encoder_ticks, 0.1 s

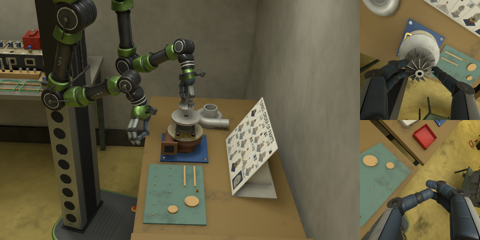R joints 1 -24 142 1 -92 104, 356 -310 279, 19 -62 -76, -45 -74 49, 0, tips 0 15 130, 12 20 144, -12 20 143. L joints -14 -3 127 25 -91 147, 439 86 278, 1 0 -100, 58 -82 1, 48, tips 0 33 146, 12 -31 146, -12 -33 146. Torso joints 784. Base. Camera 813 -1506 1184, -21 82 -53, 96 27 4
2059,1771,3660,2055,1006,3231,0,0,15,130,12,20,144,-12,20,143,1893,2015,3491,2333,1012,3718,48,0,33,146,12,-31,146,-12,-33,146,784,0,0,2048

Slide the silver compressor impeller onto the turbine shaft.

2059,1771,3660,2055,1007,3231,0,0,15,130,12,19,144,-12,18,143,1894,2008,3484,2333,1024,3711,33,0,22,144,12,-23,145,-12,-23,145,784,0,0,2048
